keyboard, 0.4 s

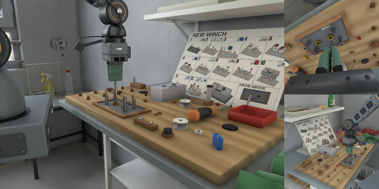R -84 103 660, 0 100 0, -41 0 91, 7. Camera 219, 0 24 97, 100 0 0

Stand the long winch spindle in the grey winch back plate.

> a1 f12 s4 x7
